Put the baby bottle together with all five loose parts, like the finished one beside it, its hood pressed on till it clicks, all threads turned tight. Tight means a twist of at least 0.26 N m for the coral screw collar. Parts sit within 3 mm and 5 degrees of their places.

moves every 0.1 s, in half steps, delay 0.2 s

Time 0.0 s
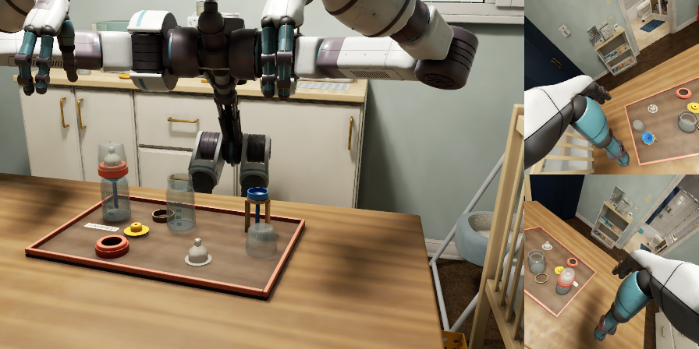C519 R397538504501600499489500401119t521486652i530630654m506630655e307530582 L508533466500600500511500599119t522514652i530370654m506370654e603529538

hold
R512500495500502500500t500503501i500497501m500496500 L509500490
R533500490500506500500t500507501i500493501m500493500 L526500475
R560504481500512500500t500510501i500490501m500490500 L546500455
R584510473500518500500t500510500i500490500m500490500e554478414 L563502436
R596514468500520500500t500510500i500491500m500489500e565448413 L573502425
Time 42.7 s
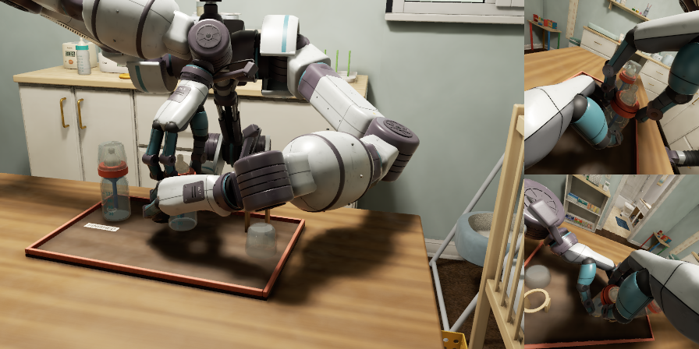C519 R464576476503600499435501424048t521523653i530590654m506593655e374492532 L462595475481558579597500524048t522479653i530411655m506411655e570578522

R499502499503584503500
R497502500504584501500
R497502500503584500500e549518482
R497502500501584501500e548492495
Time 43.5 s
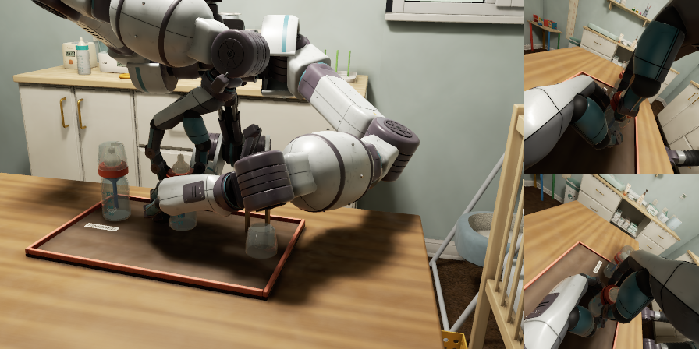C519 R462576476501600499410501543048t522523653i530590654m506593655e398496524 L463595475481558579597500524048t522479654i530411655m506411655e570578522

R500502503501584499500
R500502503501584499500
R499504504501582499500 Lt501468493i499520495
R499504504500582497500
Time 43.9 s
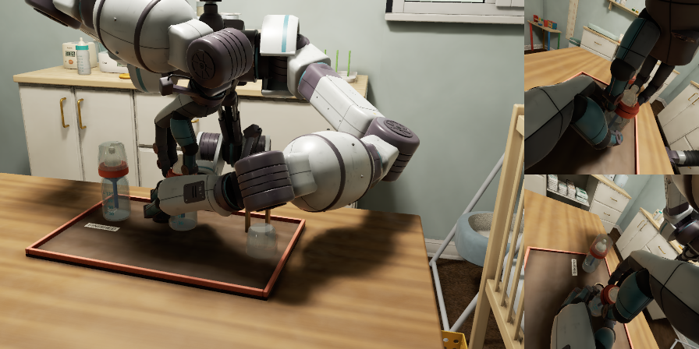C519 R462576476501600499452501588048t522523653i530590654m506593655e395500523 L463595475480558579597500524048t522480654i530411655m506411655e570578522

R500504503500584497500
R500504503501584496500
R500504503501584496500
R502504504500584497500
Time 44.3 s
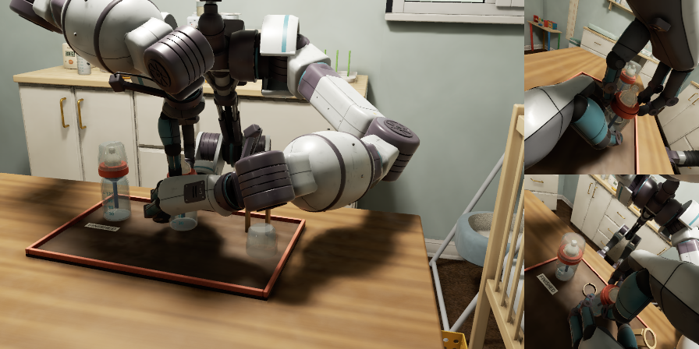C519 R462576477500600499512501599048t522523653i530590654m506593655e384502525 L463595475480558579597500524048t522480654i530412655m506411655e570578522

R503504503500582497500e427482534
R503504503500580497500
R501504501500572497500 Lt502469493i499519495
R501504501500562497500
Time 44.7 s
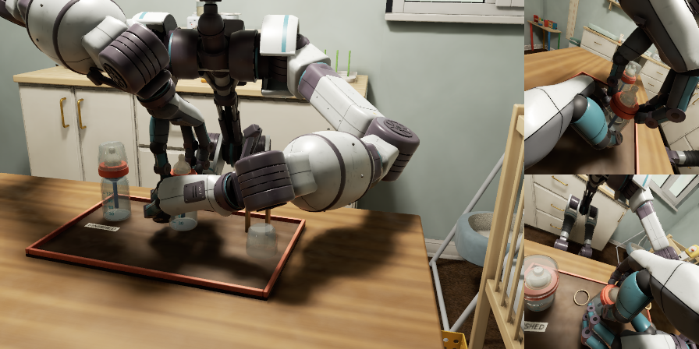C519 R462576478500600499567500574048t522523653i530590654m506593655e369498532 L463595475480558579597500524048t522480654i530412655m506411655e570578522

R501504501500542497500e460492523
R501504501499522499500
R501504499499514499500
R501504499499514499500t506536491m500486496
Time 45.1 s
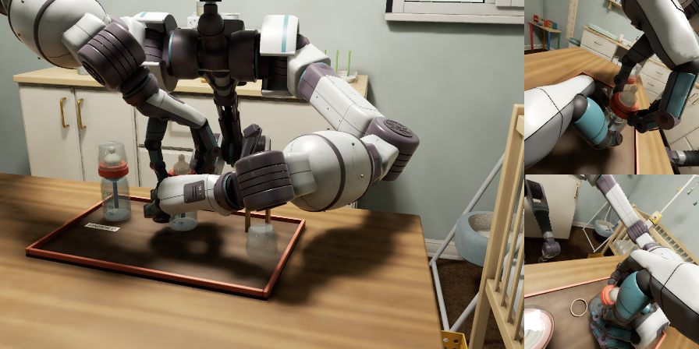C519 R462576478501600500590499543048t520523653i530589654m506593655e362495537 L463595475481558579597500524048t521480653i529412655m506411655e570578522

R500504500499514499500e486502506
R501504499499514499500e482510505
R500504497500522500500e476512508
R500504497500530500500
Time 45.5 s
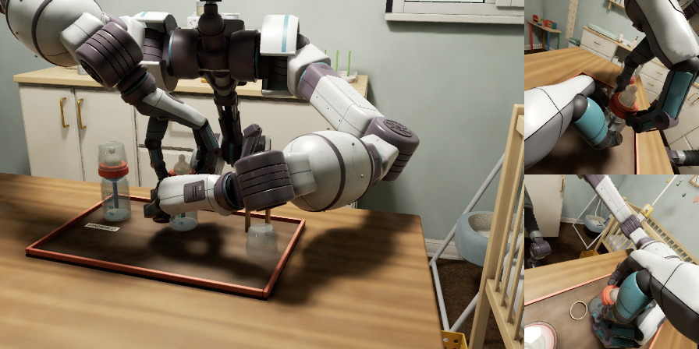C519 R463576479501600499594499534046t520523653i530588654m506593655e359495538 L463595475481558579597500524048t521480653i529412654m506411655e570578522

R500504497499526499500
R500504497499516499500t507535490e486498509 Lt504468493m501510497
hold
R500504497499504501500
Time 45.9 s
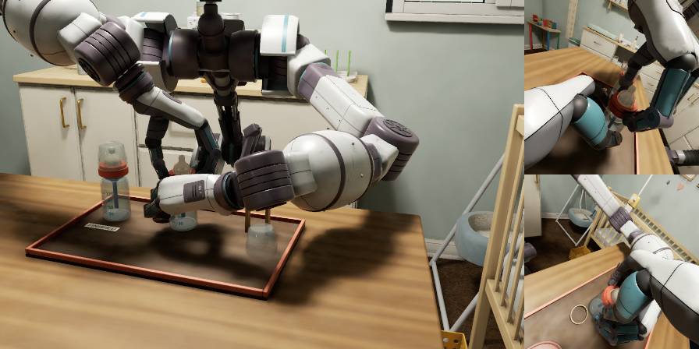C519 R463576479502600500598498517046t519524653i530587654m506593655e355494541 L463595475481558579597500523048t520480653i529411655m506411655e570578521

R500504497
hold
L500500500500500500500
hold
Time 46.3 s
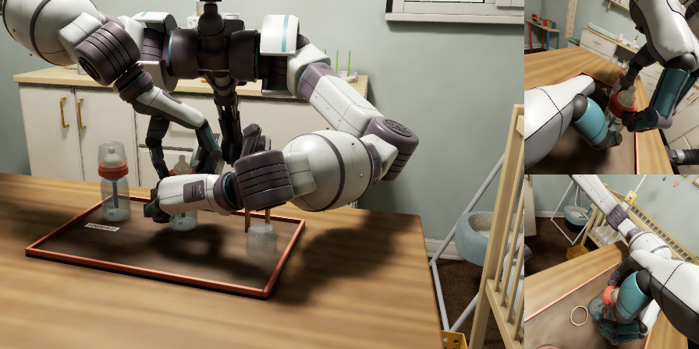C519 R463576479501600500599499516046t520524653i530587654m506593655e355494541 L463595475481558579597500523048t520480653i530411655m507411655e570578521

L499502499
hold
Rt506530493i499484496m500487496 Lt505472495i499517496m500509497
Rt503513498i500493499m500494499 Lt502488499i500507499m500504499
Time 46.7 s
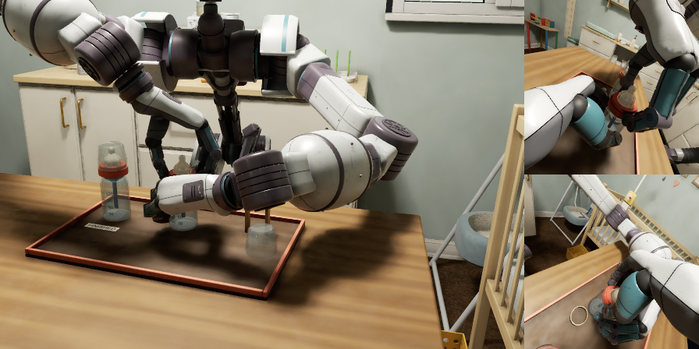C519 R463576479502600499599499515045t521524653i530587654m506593655e355494541 L463595475482558579598500522048t520479653i530411655m507411655e569577521

R499502499t500499500i500501500m500500501 Lt500501500i500499500m500499500
R499500499m500501500
Lm500499500
R499498499t500501500i500501500m500501499 L500502500500498500500t500500499i500499500m500499500
R499496499t500499500i500502500m500502500 L499500499500496500500t500502500i500498500m500498500
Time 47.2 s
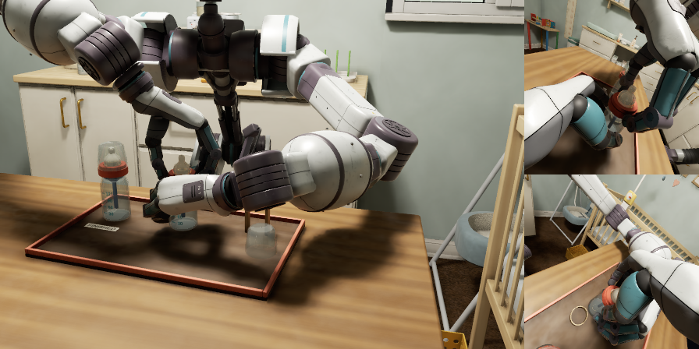C519 R463576478501600499599499515050t520522653i530589654m506595655e355494541 L463595475482558579597500523052t520482653i530409655m506409655e569578521

R500480500t501495500i500508500m500506500e496502502 L504492487t500505500i500493500m500493500
R500458500t501491500i499511500m500508500e488506505 L511480470t501507500i500490500m500490500
R500436500t501491500i499512500m500509499e489496509 L521464446t501508500i500489500m500489499
R501424499e499476513 L532452426497500500500t501508500i500490500m500490499
